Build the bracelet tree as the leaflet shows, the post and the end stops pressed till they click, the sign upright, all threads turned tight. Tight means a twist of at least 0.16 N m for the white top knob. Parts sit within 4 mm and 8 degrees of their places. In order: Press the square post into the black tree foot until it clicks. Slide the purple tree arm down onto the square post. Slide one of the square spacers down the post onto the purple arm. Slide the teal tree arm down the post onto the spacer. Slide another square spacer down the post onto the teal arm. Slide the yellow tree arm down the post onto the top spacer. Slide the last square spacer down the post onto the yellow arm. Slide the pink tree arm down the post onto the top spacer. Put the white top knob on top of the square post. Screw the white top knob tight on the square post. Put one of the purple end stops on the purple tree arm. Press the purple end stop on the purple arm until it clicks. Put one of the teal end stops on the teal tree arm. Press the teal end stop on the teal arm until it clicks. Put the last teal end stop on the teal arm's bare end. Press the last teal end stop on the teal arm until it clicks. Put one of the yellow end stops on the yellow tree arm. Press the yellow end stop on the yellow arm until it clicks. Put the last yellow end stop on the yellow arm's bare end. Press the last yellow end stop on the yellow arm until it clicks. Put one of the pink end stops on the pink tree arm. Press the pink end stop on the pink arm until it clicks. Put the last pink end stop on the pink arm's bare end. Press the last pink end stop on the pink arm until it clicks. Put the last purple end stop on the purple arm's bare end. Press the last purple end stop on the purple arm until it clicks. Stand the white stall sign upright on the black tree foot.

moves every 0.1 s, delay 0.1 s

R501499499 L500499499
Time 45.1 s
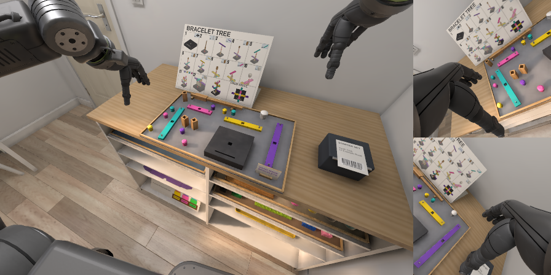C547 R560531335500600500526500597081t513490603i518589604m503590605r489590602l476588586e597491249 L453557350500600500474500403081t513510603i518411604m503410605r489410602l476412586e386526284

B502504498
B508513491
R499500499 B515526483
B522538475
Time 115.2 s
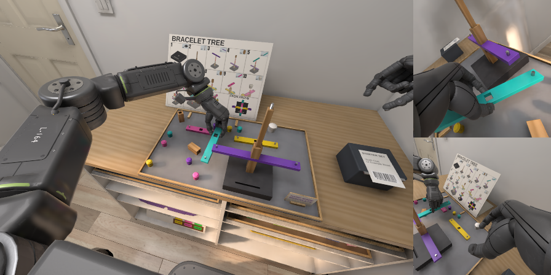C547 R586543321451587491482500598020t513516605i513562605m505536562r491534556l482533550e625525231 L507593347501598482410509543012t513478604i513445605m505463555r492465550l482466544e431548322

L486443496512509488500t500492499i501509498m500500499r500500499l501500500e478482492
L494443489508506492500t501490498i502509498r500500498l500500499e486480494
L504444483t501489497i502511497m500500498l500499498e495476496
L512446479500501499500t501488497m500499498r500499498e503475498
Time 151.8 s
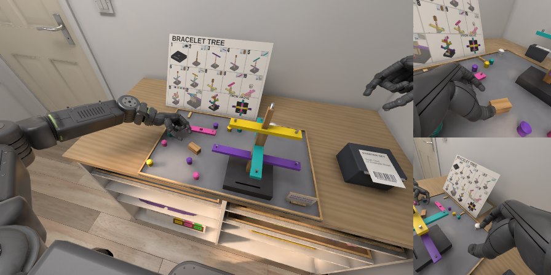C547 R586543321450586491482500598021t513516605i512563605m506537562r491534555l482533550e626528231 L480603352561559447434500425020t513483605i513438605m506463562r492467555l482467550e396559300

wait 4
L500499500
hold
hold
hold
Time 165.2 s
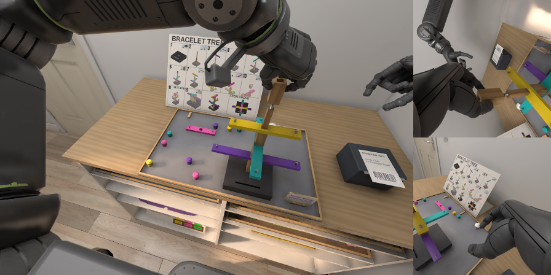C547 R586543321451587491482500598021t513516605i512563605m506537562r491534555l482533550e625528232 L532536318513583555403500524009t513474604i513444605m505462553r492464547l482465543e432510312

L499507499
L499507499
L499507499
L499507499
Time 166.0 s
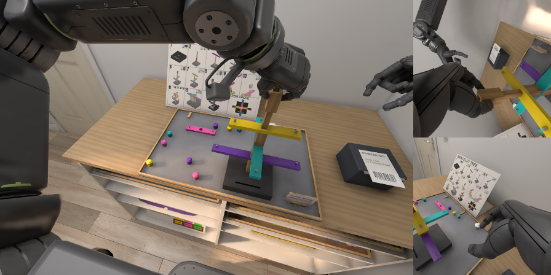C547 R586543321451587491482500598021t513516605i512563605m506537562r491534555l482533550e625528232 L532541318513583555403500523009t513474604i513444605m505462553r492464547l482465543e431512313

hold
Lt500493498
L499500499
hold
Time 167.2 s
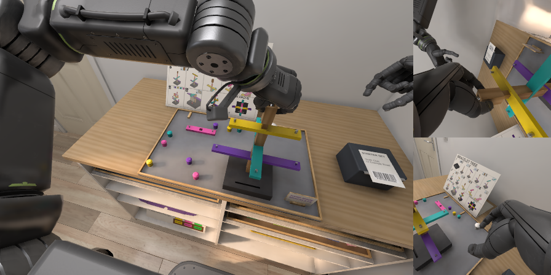C547 R586543321451587491482500598021t513516605i512563605m506537562r491534555l482533550e625528232 L532550319512583555403499523009t513474604i513444605m505462553r492464547l482465543e431514315

Lt500498500i500502500
Lt500501500i500499500
Lt500501500i500499500
Lt500502500i500498500
Lt500502500i500498500
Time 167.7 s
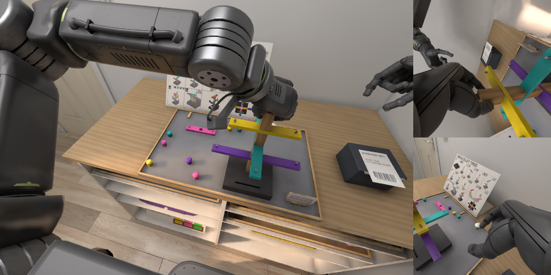C547 R586543321451587491482500598021t513516605i512563605m506537562r491534555l482533550e625528232 L532553318512583555403499523011t513476605i513442605m505462553r492464547l482465543e432516315

Lt500504500i500496500
Lt500506500i500497500m500501504r500500502l500501502
Li500499500m500502506r500502505l500501504
Lm500501506r500501503
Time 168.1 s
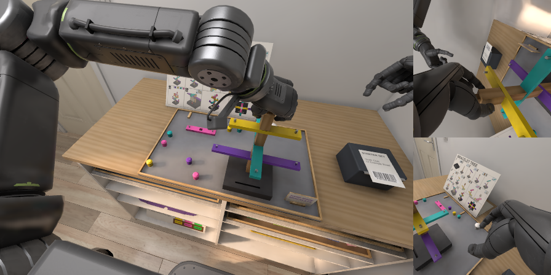C547 R586543321451587491482500598021t513516605i512563605m506537562r491534555l482533550e625528232 L532553318512583555403499523017t513481605i513438605m505463555r492464548l482466544e432516315

Lm500500505r500502504
Lr500501504l500500501
Lm500500502r500501503l500500501
Ll500500501
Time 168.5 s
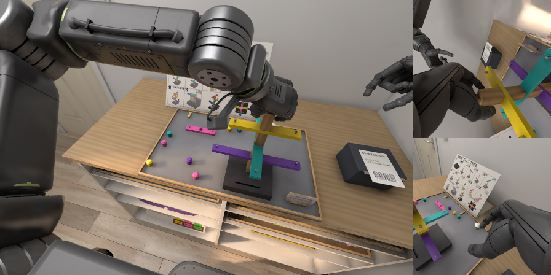C547 R586543321451587491482500598021t513516605i512563605m506537562r491534555l482533550e625528232 L532553318512583555403499523019t513482605i513439605m505464561r492466553l482466547e432516315

Lm500500501r500500501l500500501
Ll500501502
hold
L498498498
L497493495r499500501
L497486491499500499500
L497479486499501498500
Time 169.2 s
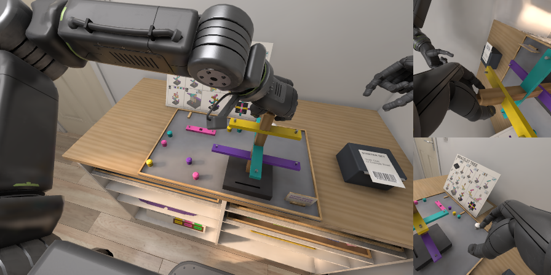C547 R586543321451587491482500598021t513516605i512563605m506537562r491534555l482533550e625528232 L532552318512583555403499523019t513482605i513439605m505464562r492466555l482467550e432515315

L496483480496502497500
L492497474492502497500
L481514478485499496500
L465527490477495496500e461528498
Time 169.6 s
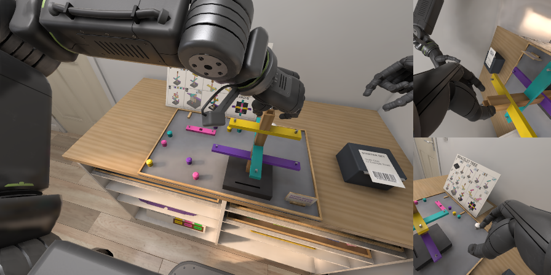C547 R586543321451586491482500598021t513516605i512563605m506537562r491534555l482533550e625528232 L531548311515585550403503525019t513482605i513439605m505464562r491466556l482467550e429515314

L450533503471490497500e445538492
L439537511467486498500e435542483
L435538516465482499500
L437540519464479500500
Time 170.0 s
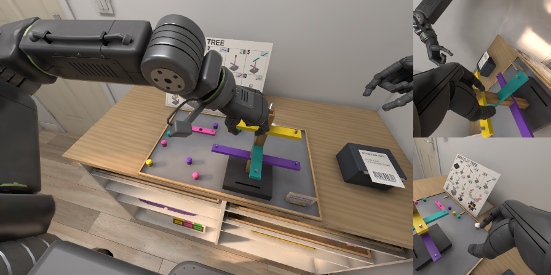C547 R586543321451586491482500598021t513516605i512563605m506537562r491534555l482533550e625528232 L515559311515596522401513511019t513482605i513439605m505464562r491466556l482467550e409528310

L442542525464477501500
L449545532464476501500
L456547537464477501500
L460548540466478500500
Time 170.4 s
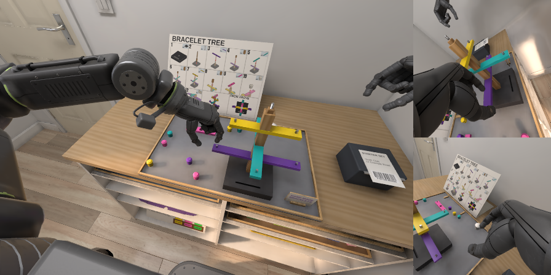C547 R586543321451587491482500598021t513516605i512563605m506537562r491534555l482533550e626528232 L499571317514599490402512484019t513482605i513439605m505464562r491466556l482467550e397538303

L466542536471482500500
L473533528478486499500
L483521517486491499500
L491511508
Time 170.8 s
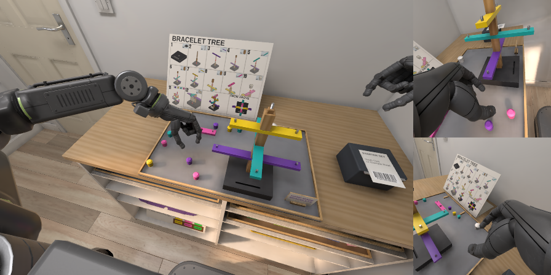C547 R586543321451587491482500598021t513516605i512563605m506537562r491534555l482533550e626528232 L487585328520589459408502461019t513482605i513439605m505464562r491466556l482467550e393546299

hold
hold
hold
hold
hold
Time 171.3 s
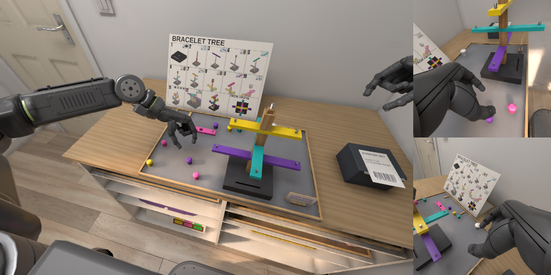C547 R586543321451587491482500598021t513516605i512563605m506537562r491534555l482533550e626528232 L485588330522586455410501457019t513482605i513439605m505464562r491466556l482467550e393547299

hold
L501499499
hold
hold
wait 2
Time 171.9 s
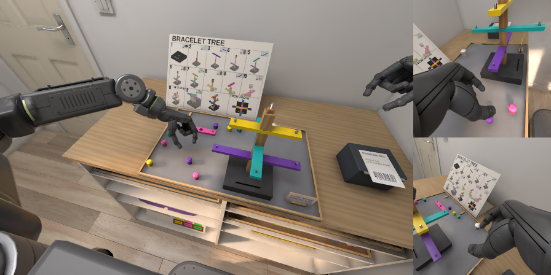C547 R586543321451587491482500598021t513516605i512563605m506537562r491534555l482533550e626528232 L485588330522586455410501457019t513482605i513439605m505464562r491466556l482467550e393547299

R500498499 L500498499e501495502
R500494499 L500494499e501492502
R500488499e500488501 L500488499e501485501
R499481499e500481501 L499481499e501480501
R499473499e500474501 L499473499e501473501
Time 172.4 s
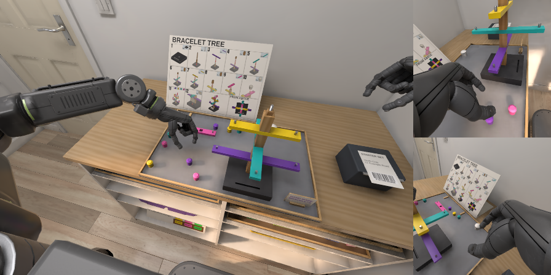C547 R586543321451587491482500598021t513516605i512563605m506537562r491534555l482533550e626528232 L485588330522586455410501457019t513482605i513439605m505464562r491466556l482467550e393547299

R499467498e499470502 L499467499e501470501
R499465498e499470502 L499465499e501471501
R499467499e499471502 L500468499e501472501
R500470499e499472502 L500471499e501473501
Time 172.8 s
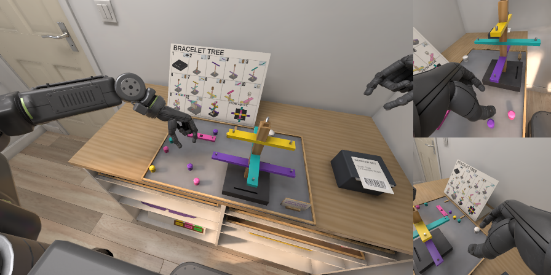C547 R586542321451587491482500598021t513516605i512563605m506537562r491534555l482533550e625527232 L485587330522586455410501457019t513482605i513439605m505464562r491466556l482467550e393545299

R500473499e500474502 L500474499e501474501
R500473499e500474501 L500473499e501474501
R500472499e500473501 L500472499e501473501
R499472499e500472501 L499472499e501473501
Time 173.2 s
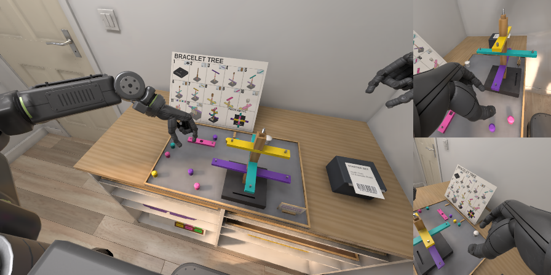C547 R586541321451587491482500598021t513516605i512563605m506537562r491534555l482533550e625527232 L485586330522586455410501457019t513482605i513439605m505464562r491466556l482467550e393545299

R499472499e500472501 L499472499e501472501
R499471499e500471501 L499471499e501472501
R500471499e500471501 L500471499e501471501
R500470498e500470501 L500470499e501471501
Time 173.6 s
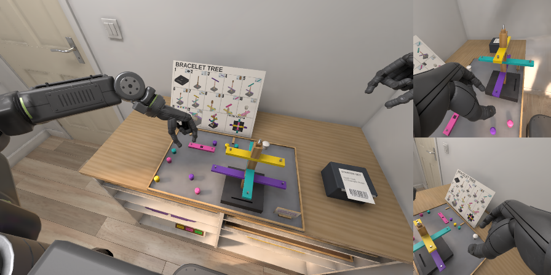C547 R586541321451587491482500598021t513516605i512563605m506537562r491534555l482533550e625528232 L485587330522586455410501457019t513482605i513439605m505464562r491466556l482467550e393546299

R500470498e500470501 L500470499e501470501
R499471498e500470501 L500470499e501470501
R499474499e500471501 L499474499e501471501
R499480499e500475500 L499480499e501475501
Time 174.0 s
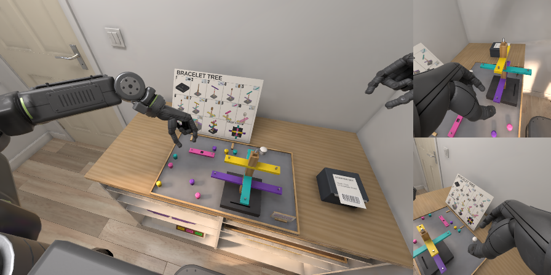C547 R586542321451587491482500598021t513516605i512563605m506537562r491534555l482533550e625528232 L485587330522586455410501457019t513482605i513439605m505464562r491466556l482467550e393546299

R500487499 L499487499
hold
hold
R499498499
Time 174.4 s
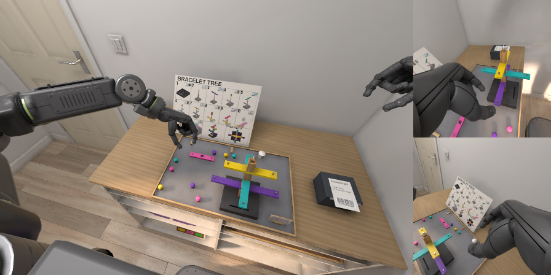C547 R586543321451587491482500598021t513516605i512563605m506537562r491534555l482533550e626528232 L485588330522586455410501457019t513482605i513439605m505464562r491466556l482467550e393546299

hold
hold
L501505503501497501500t500501500i500499500
L502513508501494502500
L504526518502487503500
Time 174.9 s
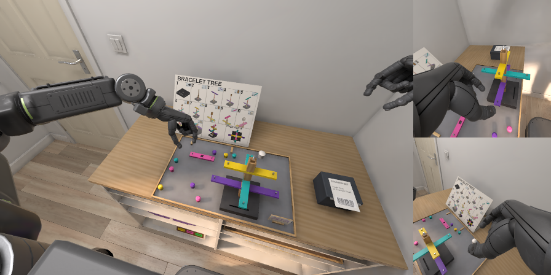C547 R586543321451587491482500598021t513516605i512563605m506537562r491534555l482533550e626528232 L485588331522587455410500456019t513483605i513439605m505464562r491466556l482467550e393546299

L506537527503482504500
L508547534505477505500
L509553538505474505500
L509555540506472506500e521505519
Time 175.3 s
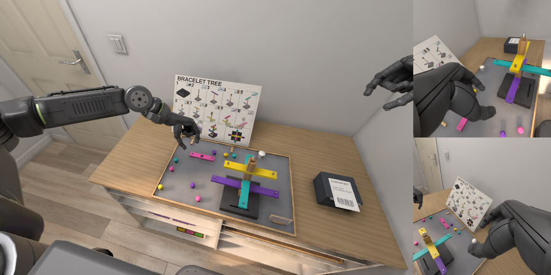C547 R586543321451587491482500598021t513516605i512563605m506537562r491534555l482533550e626528232 L487599339526589461419498441020t513483605i513438605m505464562r491466556l482467550e396548302

L509555540506472506500
L509554539506473506500
L509553538506474505500
L510552537506475505500
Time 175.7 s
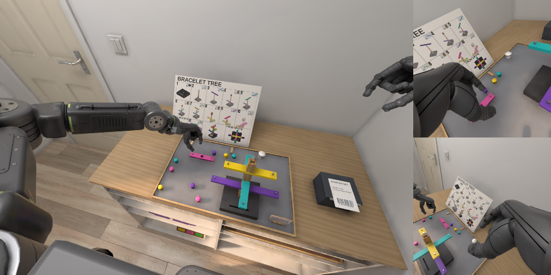C547 R586543321451587491482500598021t513516605i512563605m506537562r491534555l482533550e626528231 L490618353529592474441496419020t513483605i513438605m505464562r491466556l482467550e403551308

L509551536506476505500
L508548531506479504500
L506542524505484503500
L503532513503490502500
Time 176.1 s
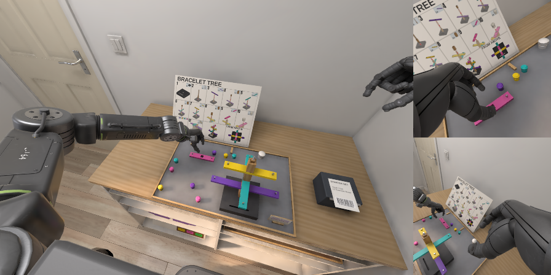C547 R586543321451587491482500598021t513516605i512563605m506537562r491534555l482533550e626528231 L493635365529595487465498406020t513483605i513438605m505464562r491466556l482467550e414562313

L501522505502494501500
L500512500
hold
L499501499
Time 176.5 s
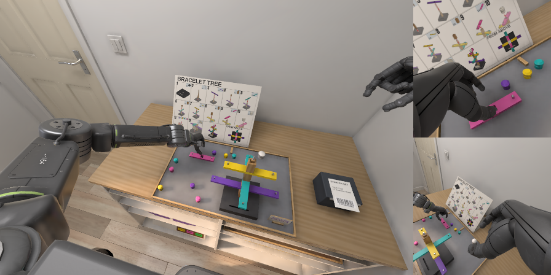C547 R586543320451587491482500598021t513516605i512563605m506537562r491534555l482533550e625528231 L494645369528596492473500404020t513483605i513438605m505464562r491466556l482467550e418569313

hold
hold
hold
L499503499
L499508499
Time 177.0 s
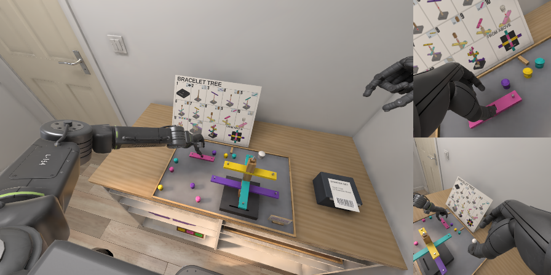C547 R586543321451587491482500598021t513516605i512563605m506537562r491534555l482533550e625528231 L494645369528596492474500404020t513483605i513438605m505464562r491466556l482467550e418570313

L499517499
L498524499
L498527499e511513500
L498527499
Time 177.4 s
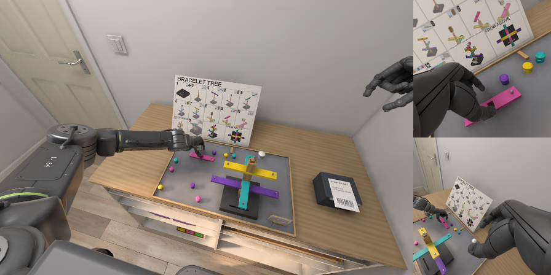C547 R586543321451587491482500598021t513516605i512563605m506537562r491534555l482533550e625528231 L494651369528596492474500404020t513483605i513438605m505464562r491466556l482467550e419572313

L499520499
L499513499
L499506499
hold
